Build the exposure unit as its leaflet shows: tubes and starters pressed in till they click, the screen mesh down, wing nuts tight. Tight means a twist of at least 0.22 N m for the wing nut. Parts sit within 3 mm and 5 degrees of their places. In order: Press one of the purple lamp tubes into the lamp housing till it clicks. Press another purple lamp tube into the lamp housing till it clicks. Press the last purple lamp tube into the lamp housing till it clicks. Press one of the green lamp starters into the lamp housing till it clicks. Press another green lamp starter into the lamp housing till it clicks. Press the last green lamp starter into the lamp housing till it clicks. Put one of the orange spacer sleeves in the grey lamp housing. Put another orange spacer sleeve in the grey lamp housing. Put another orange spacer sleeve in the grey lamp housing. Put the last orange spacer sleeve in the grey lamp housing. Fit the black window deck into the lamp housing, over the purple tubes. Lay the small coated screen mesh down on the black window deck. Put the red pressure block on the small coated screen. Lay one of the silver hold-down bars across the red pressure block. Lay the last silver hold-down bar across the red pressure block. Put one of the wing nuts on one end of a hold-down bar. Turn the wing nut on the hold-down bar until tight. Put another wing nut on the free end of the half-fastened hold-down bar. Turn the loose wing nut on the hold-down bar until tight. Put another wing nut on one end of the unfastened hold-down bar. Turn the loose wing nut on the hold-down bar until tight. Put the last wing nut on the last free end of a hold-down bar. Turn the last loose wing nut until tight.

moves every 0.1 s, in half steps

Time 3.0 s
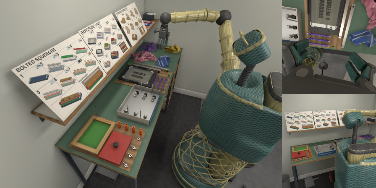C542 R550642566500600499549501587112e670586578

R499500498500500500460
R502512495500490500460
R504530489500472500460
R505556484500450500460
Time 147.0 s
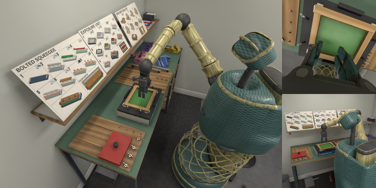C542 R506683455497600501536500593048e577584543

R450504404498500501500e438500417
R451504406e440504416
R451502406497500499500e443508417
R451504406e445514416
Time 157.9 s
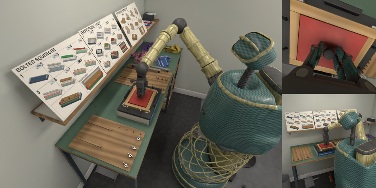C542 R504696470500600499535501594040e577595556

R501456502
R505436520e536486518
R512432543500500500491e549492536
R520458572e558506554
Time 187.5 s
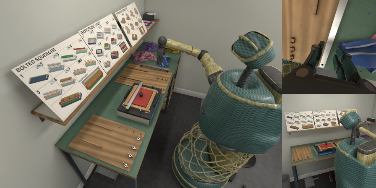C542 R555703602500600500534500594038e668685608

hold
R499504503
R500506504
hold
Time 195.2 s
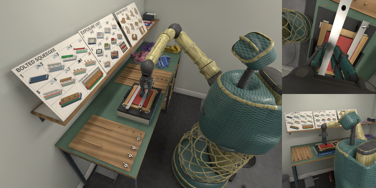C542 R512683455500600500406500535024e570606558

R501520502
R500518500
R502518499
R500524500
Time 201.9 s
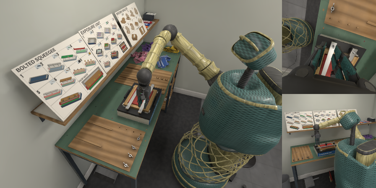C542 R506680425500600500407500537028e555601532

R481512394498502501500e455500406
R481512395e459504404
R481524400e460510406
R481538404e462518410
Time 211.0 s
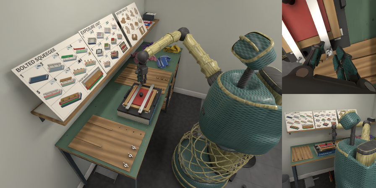C542 R506694510500600499443500582038e597623588

hold
hold
R494496496
R465488488e471494481
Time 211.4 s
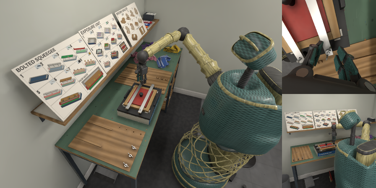C542 R505694510499600499443500582046e597623588

R435482481e450488467
R433488495e457492472
R453494521
R487498546
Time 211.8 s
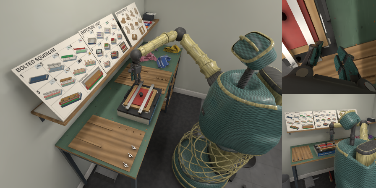C542 R493691511500600499443501582046e588621582

R516500559
R546500560
R566500552500500500500e571530548
R573500531e565530541
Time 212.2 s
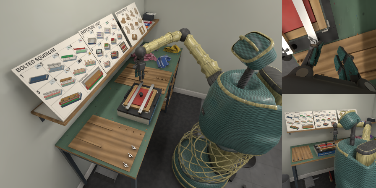C542 R504692523499600499443501582046e601626591

R566500507e550520529
R545500478
R518498455
R484500441
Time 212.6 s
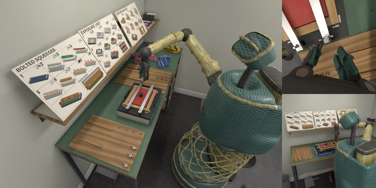C542 R511692518499600499443500582045e606627593

R455500437
R434498448e428476453
R426498463e432486458
R436500492e455496473
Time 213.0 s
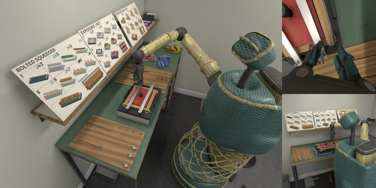C542 R497692508501600499443501582046e591621584

R453500519e482504491
R486500543e513512513
R515500557e540516531
R546500560e562522543
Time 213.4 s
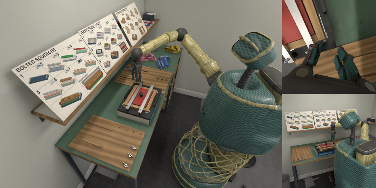C542 R496692518500600499443501582046e592623585

R567500554e572526547
R573500531e567524540
R565498505e549516527
R545500478e521504510
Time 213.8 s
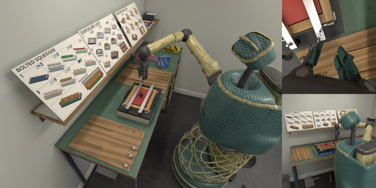C542 R510692523499600499443500582046e606628594

R518498455e489488492
R484500441e455478473
R455500437
R434498448
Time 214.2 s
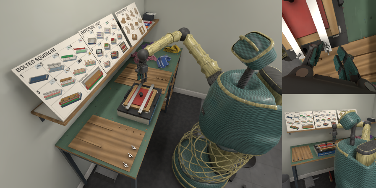C542 R505692511500600499443500582046e599624589

R427498465
R437500494
R454500520e480506492
R486500543e512518514
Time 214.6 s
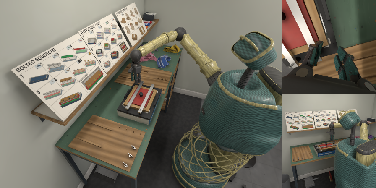C542 R493692511500600499443501582046e589621582

R515500557e540520531
R546500560e562522543
R566498552e572524547
R573500531e567524540
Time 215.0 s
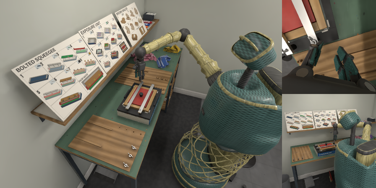C542 R503692523499600499443501582046e600626591

R565500505e550516529
R546500475e521502510
R521498452e488488490
R488498436e457476472
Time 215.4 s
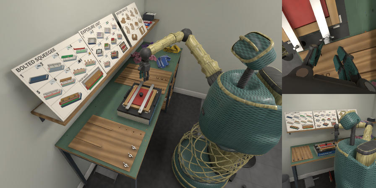C542 R511692517499600499443500582045e606627593

R463498436499492498500e438472461
R470500457500456500500e456488475
R490500485500418500500e482510495
R503500501500402500500e496520506
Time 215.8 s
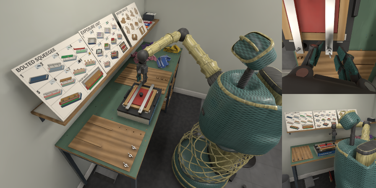C542 R506692510500600499414500551046e597625588

R501498502498400501500
R499500498500430500500
R499498498501472502500
hold
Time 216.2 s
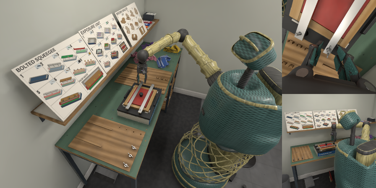C542 R506692510500600499401500512046e596627589

R500500500500500500460
R500500500500500500460
R502498499500502500460
R502498499500502500473
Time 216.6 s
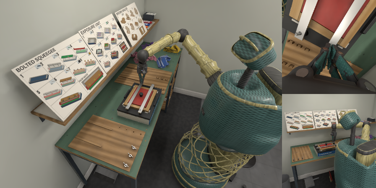C542 R506692510500600499401500513004e597627589

hold
hold
hold
R499498498500520500500
R499498498500548500500e500498500
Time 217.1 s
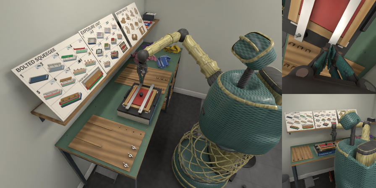C542 R506692510500600499403500524003e597626589

R500498500500564500500
R500498500500570500500
R500498500500570500500e503488496
R500498500500570500500
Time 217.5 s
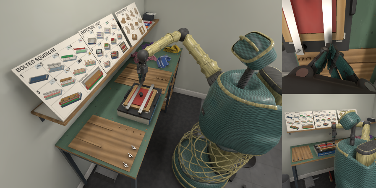C542 R506692510500600499427500569003e597625588

R500498500500564500500
R500498500500552500500e501492497
R500498500500538500500
R500498500500526500500
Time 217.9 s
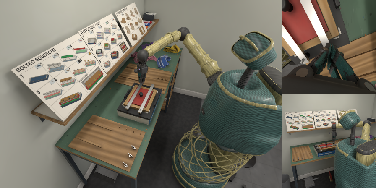C542 R506692510500600499454501589003e597623588

R500498500500516500500
hold
hold
R500498500500504500519
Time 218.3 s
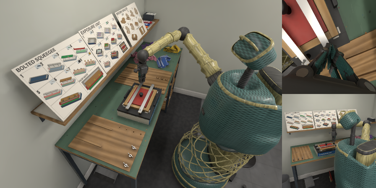C542 R506692510500600499457501590003e597622588

hold
hold
hold
R501494497
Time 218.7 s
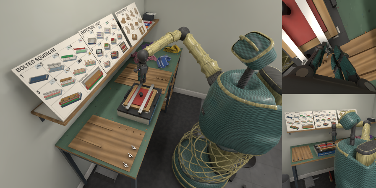C542 R506692510500600499459501591025e598622588

R501472497
R499448494500502500500
R496426475500506500500e494470483
R494422452500510500503e480462470
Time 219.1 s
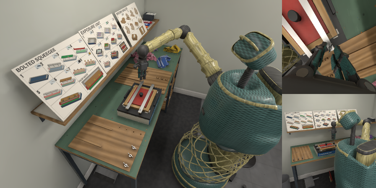C542 R506682508500600499461501592025e598618586

R490450422502516499500e462454454
R488484399502522499500e445456443
R485506389500524500500e438460437
R486514391500522500500e438464435
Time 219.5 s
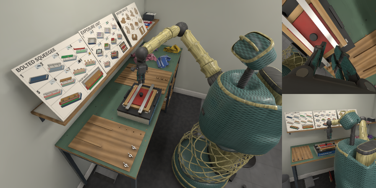C542 R503676485500600500477500597028e587608574

R487514393498522501500e440468429
R486514391498524501500e441470427
R486514391498524501500e441472422
R486514391498524501500e444474419
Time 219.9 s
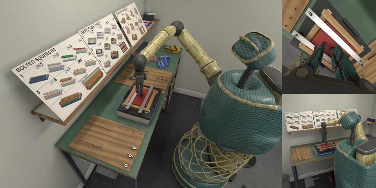C542 R500679461500600500495500600028e573601557

R487514393498524501500e445478416
R489514392498522501500e448480414
R486514391498522501500e451482410
R486514391498524501500e454486407
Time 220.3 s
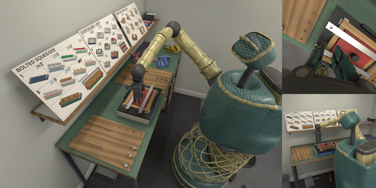C542 R497682437500600500513500599028e562596537

R486514391498524501500e457488405
R487514393500522500500e459492404
R486514391498522501500e463496402
R486516391498524501500e466498401
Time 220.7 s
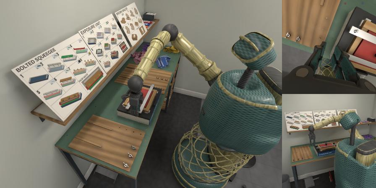C542 R494685413500600500530500595028e552594515

R487514393498524501500e470500399
R486514391498524501500e474504399
R486514391498524501500e478508397
R486514391499522503500e481510398
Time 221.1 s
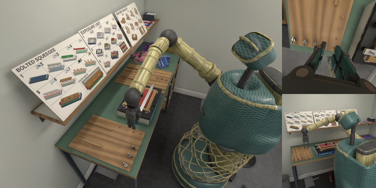C542 R490688389501600500547500588028e546595492

R487514393499522503500e482514397
R486520395498524501500e485520398
R486536400498522501500e485530402
R488554412498518501500e485538411
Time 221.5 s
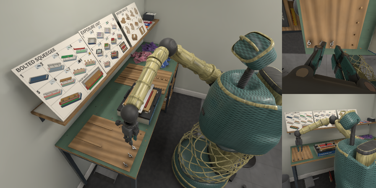C542 R488694367501600500561499579028e543599469

R491568437499514503500e484540432
R494570461499510503500
R497556481
R499540494
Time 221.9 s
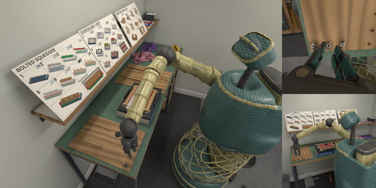C542 R487708359500600500566500575028e540607458

R499526498
R499516498500500500500
R500510500
R500508500
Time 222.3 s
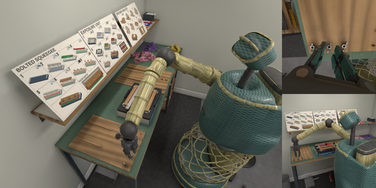C542 R487711359500600500566500575028e539609456

hold
R500502500
hold
hold
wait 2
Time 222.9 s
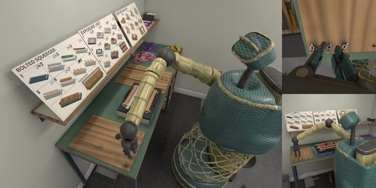C542 R486712359500600500566500575028e539609456

R501516502e493512504
R499530503e488520504
R499536503
R500530500
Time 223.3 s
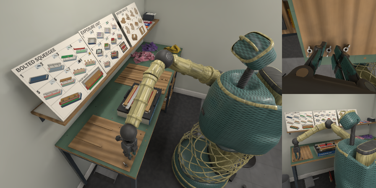C542 R486718359500600500566500575028e537612457

R502520499
R500514500
R501510502
R502508499
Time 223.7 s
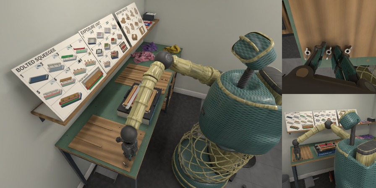C542 R486721359500600500566500575028e537613456

hold
R500502500
R501500502500502500472
hold
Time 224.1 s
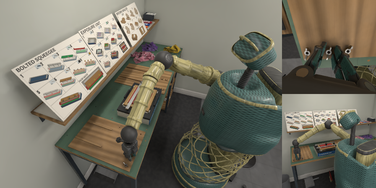C542 R486722359500600500566500575028e537614455

hold
hold
hold
hold
R498484501
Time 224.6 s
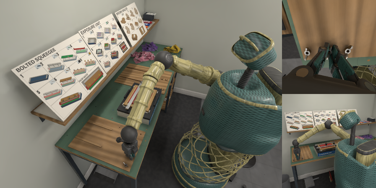C542 R487722359500600500567500575012e537614455

R499468507500498500500
R498460532500494500500e504478538
R496458560500492500500e503476564
R491458580499490498500e505472578
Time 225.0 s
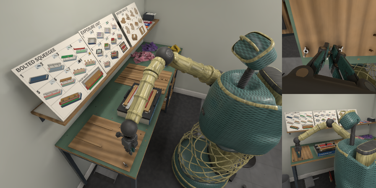C542 R486714366499600500564500577012e538609463

R491458589499488498500e509470585
R492458591500488500500e511472586
R491458594502488499500e513476585
R492458596502488499500e515478584
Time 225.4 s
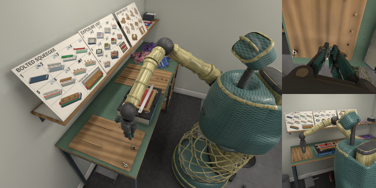C542 R484705386500600499556501583012e540602483

R491458594502488499500e520480584
R493458593502488499500e520484581
R491458594501488497500e522486581
R488458593501488497500e524488580
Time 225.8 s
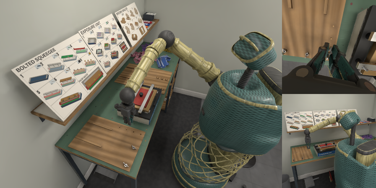C542 R482695407500600499548501588012e545598502

R491458594502488499500e528490578
R493458593500488500500e529492577
R492460591500488500500e529494573
R492468578502490499500e525496559
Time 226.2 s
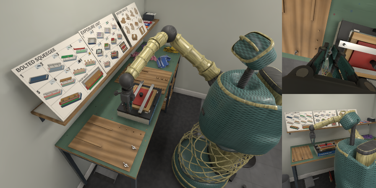C542 R480686428500600499540501592012e552597519

R494478563502492499500e520500546
R496496542502494499500e511504530
R497510526e502508517
R497516513
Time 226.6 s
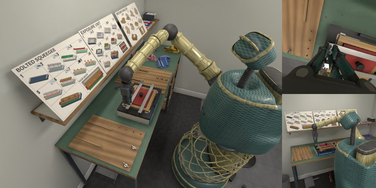C542 R479685438500600499536500593012e555597527

R500514504
R500510500
R500506500
R500504500
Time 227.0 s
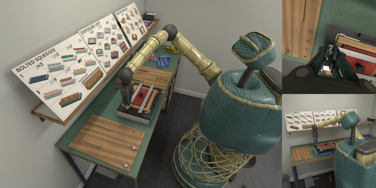C542 R479687439501600500536500593012e554598527

hold
hold
R501510497
R498518496
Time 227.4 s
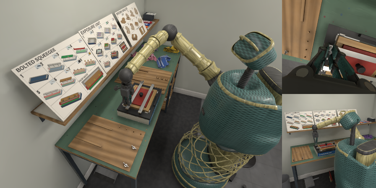C542 R479688439500600500536500593012e554598527

R499520498501498502500
R500518500
R502518499
R500518500500506500500e495510503
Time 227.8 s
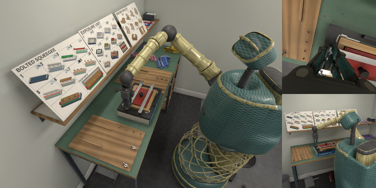C542 R479693439500600500535500594012e553599527

R500512500500534500500e500498496
R500506500497564499500e507480483
R500506500500576500500e510470475
R500506500500574500500
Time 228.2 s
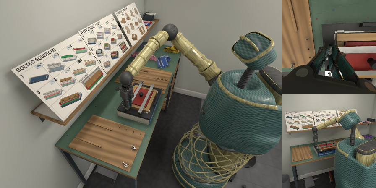C542 R479693439500600500569500573012e554596524

R500506500500546500500
hold
hold
R500506500500502500534
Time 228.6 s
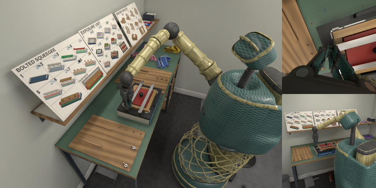C542 R479693439500600499582501558012e555593521

hold
hold
hold
R503496492
